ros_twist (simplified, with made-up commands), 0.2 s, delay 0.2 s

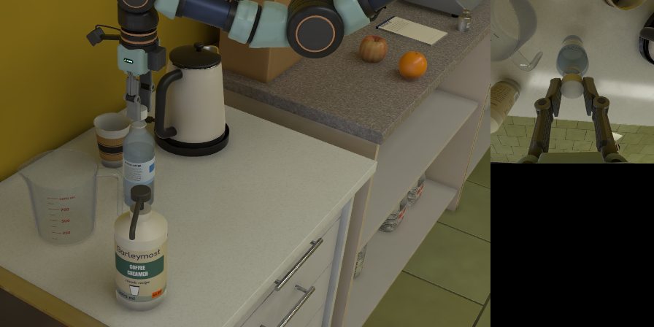R 509 285 217, -1 0 -100, 15 -99 0, 29. Base. Camera -276 1264 925, 41 -73 -55, -85 -53 7

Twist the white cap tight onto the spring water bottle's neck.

twist: {linear: {x: -0.002, y: -0.002, z: -0.028}, angular: {x: 0.00, y: 0.00, z: 0.00}}
gripper: {position: 0.000}
cmd_vel: {linear: {x: 0.000, y: 0.000}, angular: {z: 0.00}}
